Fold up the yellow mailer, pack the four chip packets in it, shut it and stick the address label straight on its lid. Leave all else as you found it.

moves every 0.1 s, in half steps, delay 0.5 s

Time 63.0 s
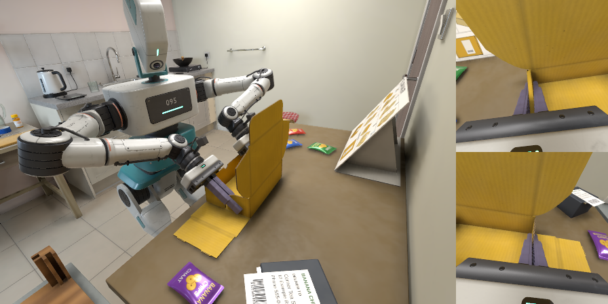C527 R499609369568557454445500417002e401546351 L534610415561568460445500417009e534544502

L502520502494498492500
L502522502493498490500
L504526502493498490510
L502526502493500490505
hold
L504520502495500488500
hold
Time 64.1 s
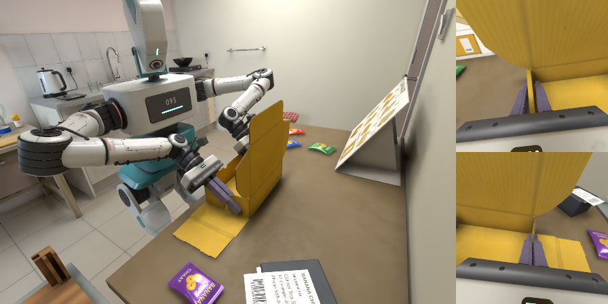C527 R499609369568558454444500417002e401546351 L534611415560569459445499417014e534544502

hold
L504522502493500486500
L504522502
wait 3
R502502498500498500524 L504520502495500488486
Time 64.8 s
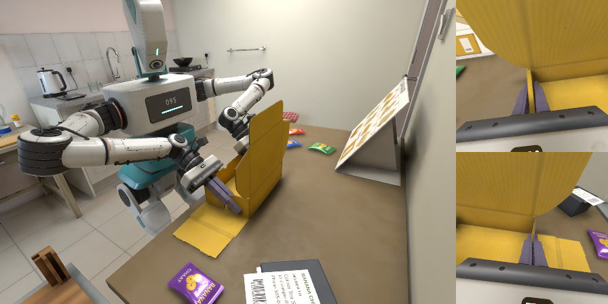C527 R499609369568558454444500417002e401546351 L534611414560568459445499417014e534545502

L504516502495500490500
L504510502496500492500
L502504500498500494500
L500500500498500496500
L500498498498500498500
L500498498
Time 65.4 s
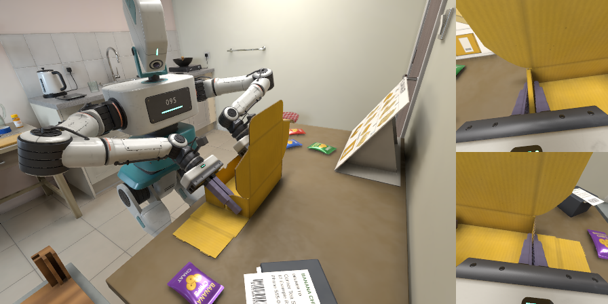C527 R499609369568558454444500417002e401546351 L534611415559570460445499417010e534545502

R500498502
R492484506500500500500
R485466511
R473446517
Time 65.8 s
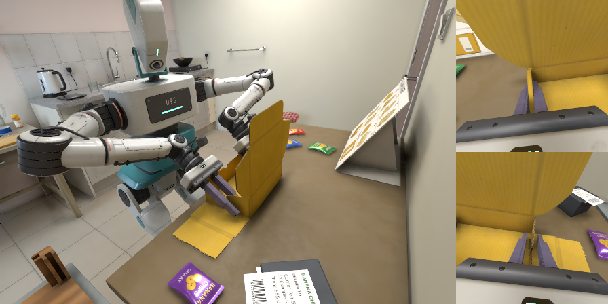C527 R499609369568558455445500417026e400546351 L534611415560569460445499416009e534545502

R465432520502500502500e468456500
R456440510510500505500
R452458493519498513500
R449480475531498518500
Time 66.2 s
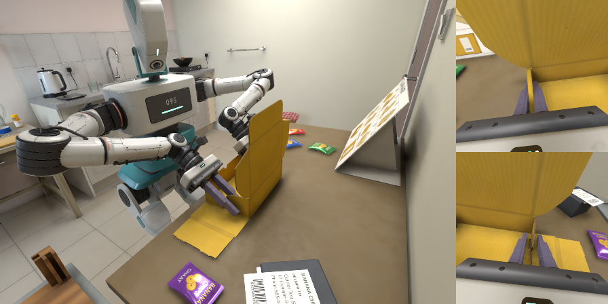C527 R497605370568558455445500417026e399544351 L534611415560569459445499417009e534545502

R448498463539496522474
R448510457541494524500
R449516451541492522500
R453528442539490520500
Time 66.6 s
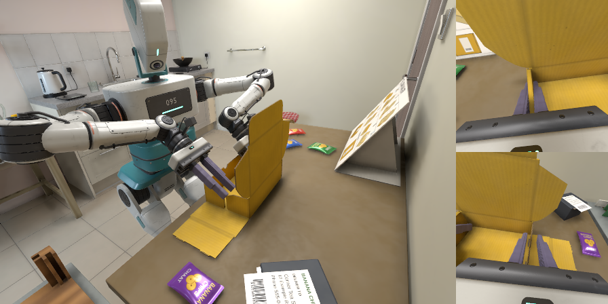C527 R489593372566562458445502417026e387537351 L534611415560569460445499417009e534545502

R455536436539488520500
R457540436539488520500
R459538440537490518500
R465530452529490513500e518504495
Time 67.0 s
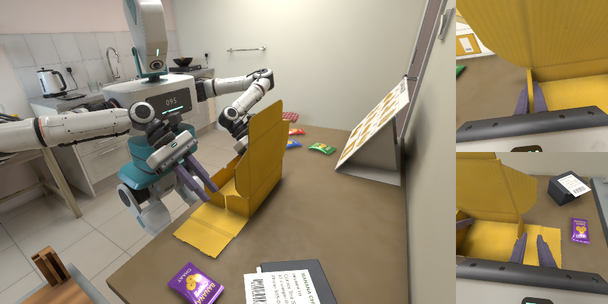C527 R477593363555581481446518418010e367540352 L534611415560569459445499417009e534545502

R476520465520492509500
R489510483
R498504496502500502500
hold
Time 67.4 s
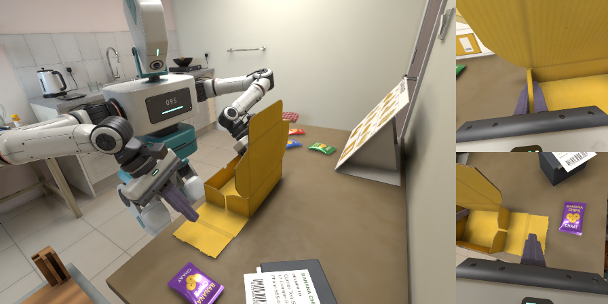C527 R467601349543589512449535421000e364545351 L534611415560569460445499417009e534545502

hold
R498510502 L500492500498500502500
R496520504500502500500 L500484500496500502500
R496530508500504500500 L500478500494500502500
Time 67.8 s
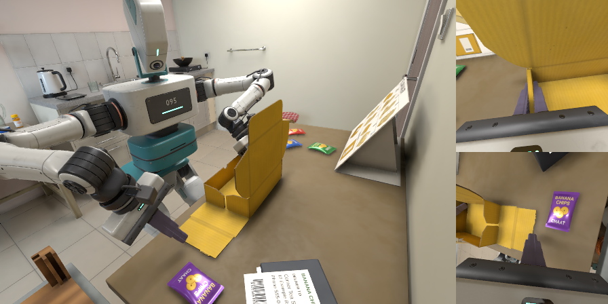C527 R463604343538589526450543424000e367545351 L534611415560569459445499417009e534545502

R501530514 L500478500492500504500
R511518523 L500486500
R518506529 L500498500
R517492527 L500510500502500498500
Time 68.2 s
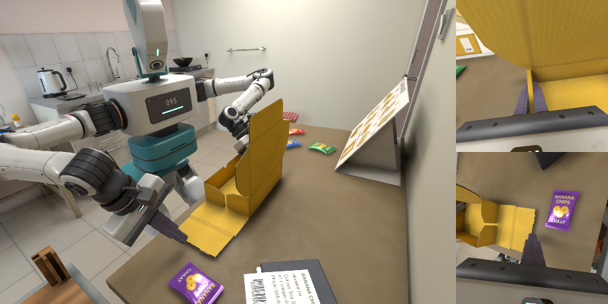C527 R463606343538589525450543425000e366545351 L534609415559569459445498417009e534544503

R520480529 L496516496502500498500
R520468529 L492518492502500500500e497502482
R517462527504500498510 L492516492500500502500e497502486
R517458525506500496507 L496508494498500502500e498502492
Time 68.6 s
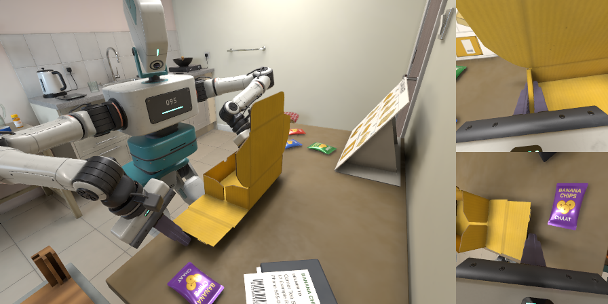C527 R464611348538589524449542425000e366547351 L535607415558569457444496417009e535543506

R519458527506500496513
R522460529508500496500 L498502498
R522462533512500493540
R524470535515500489538
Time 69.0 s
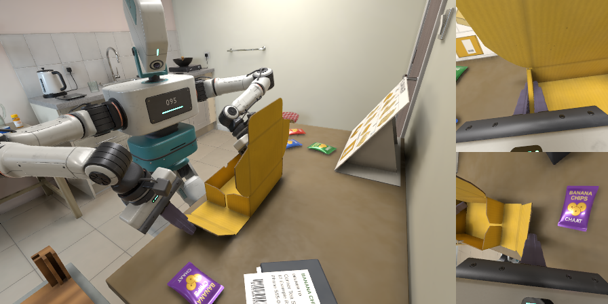C527 R468603353539588526449544426000e368544351 L534611415560569459444499417009e534544502

R528482539519500487540
R528500541517500487523
R528512541513500489513
R528518541508500494500
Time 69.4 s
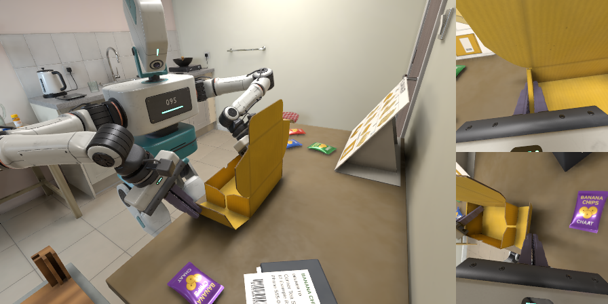C527 R472595359543585532451551429020e370543351 L534611415560569459445499417009e534544503

R530518538502502498500
R532512538494504500500e526484499
R532504536484504503500
R532500530478504507500
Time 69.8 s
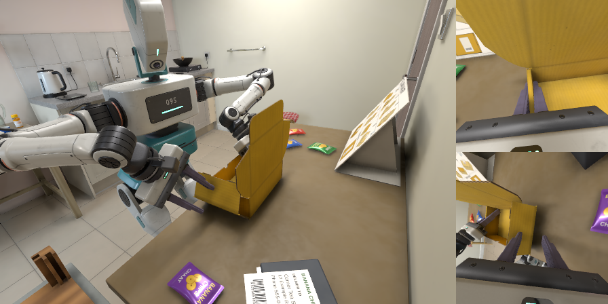C527 R477594367549577541456562435062e370545350 L534611415560569459445499417009e534544503

R527502523474504509503
R525502517472504509500
R521504513474504509500
R518506505478506505500
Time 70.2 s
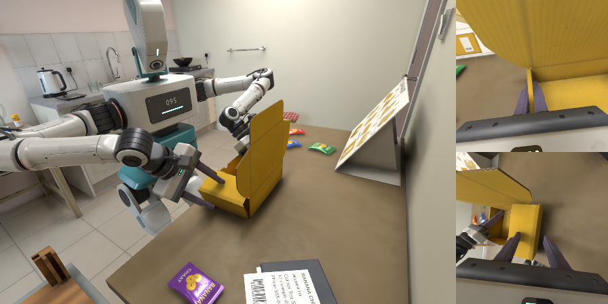C527 R484597376550579536455559434062e375543350 L534611415560569460445499417009e534544503

R518510497480506499497
R518510493482504495500
R515512489484506495493
R517514487482506493500
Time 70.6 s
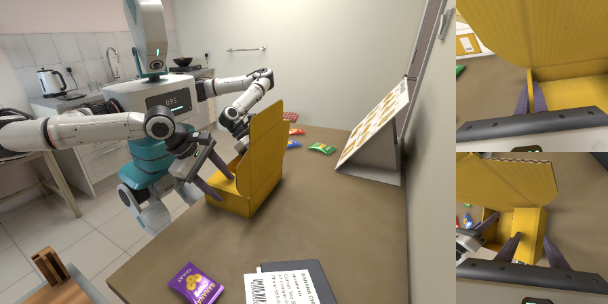C527 R490597380545587518449542425065e386534351 L534611415560569460445499417009e534544502

R519516487478506493496
R517516487474506495500
R519516485472504495493
R517518483472502495500
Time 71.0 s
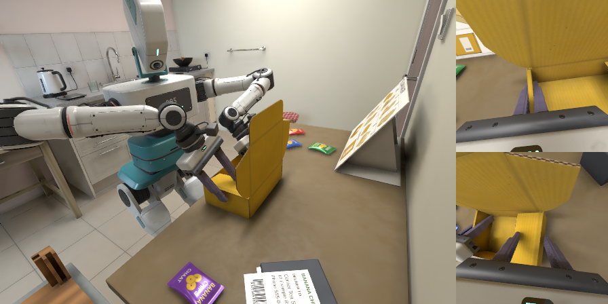C527 R493599379547588504446532422059e391531352 L534611415560569460445499417009e534544502

R519520483470502496495
R517520483470502498500e545490516
R517520483472502495496
R513516483474502495500
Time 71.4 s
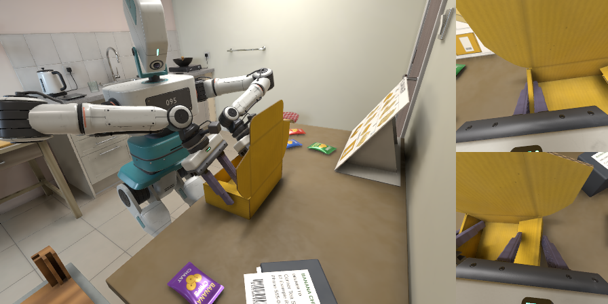C527 R497602376550585485444519419049e397528354 L534611415560570460446499416009e534544502

R509516485478500495500 L498498498
R507516488478498493500
R507516490480498493492
R504514492486500495500
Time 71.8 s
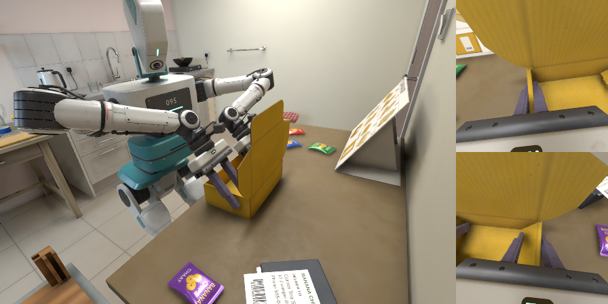C527 R501606372553577464443500418041e406527357 L534611415560570460446499416009e534544502

R502514496490500497484
R498514492
R495514488496504502490
R493516488492506504490
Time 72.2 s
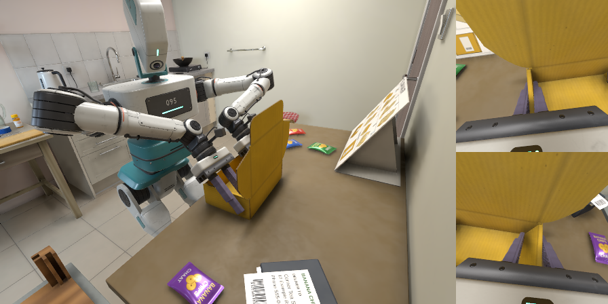C527 R503607369557568454444491418035e411529358 L534611415560570460445499416009e534544502

R493516486492506504490
R493516486492506504490
R493516486492508504490e525498511
hold
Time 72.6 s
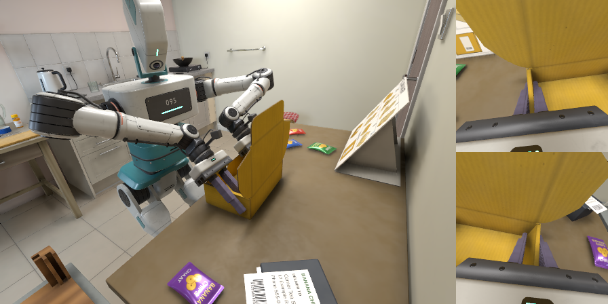C527 R503607369561565454446492416026e409530357 L534611415560570460445499416009e534544502

R495516488492508506490
R495516488494508506490
R495516490496508504490
R495514490502508500500
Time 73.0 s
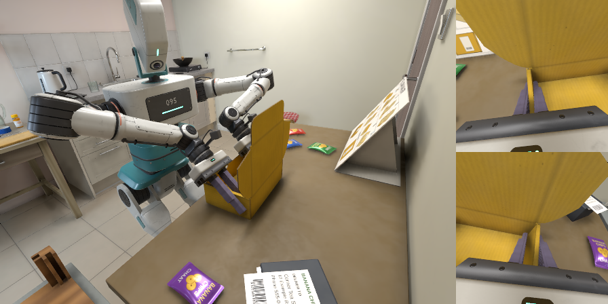C527 R503607368561565455446493416023e408530357 L534611415560570460445499416009e534544502

R496514492504508498490
R498514492504506500491
R498514494502506500492
R498514494500504502493
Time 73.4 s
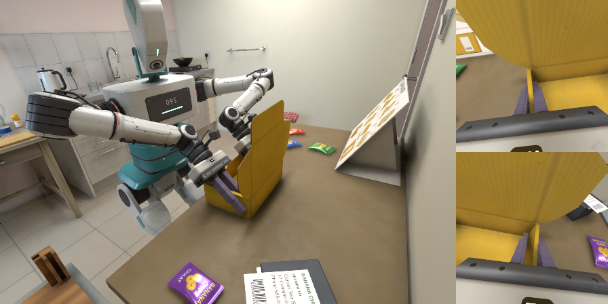C527 R502607368562565456446494416020e407530357 L534611415560570460445499416009e534544502

R500514498498504504495
R500514498498504504495
R500514498500504502495
hold
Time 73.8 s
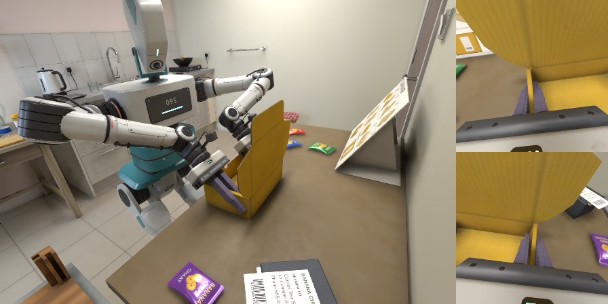C527 R502607367564565458444501417010e404532355 L534611415560570460445499416009e534544502

hold
R500518498498504502500
R500522498498504500500
R500528498496504498500
R500536498496504498500
R500540498496504496500
R500542498496504496510
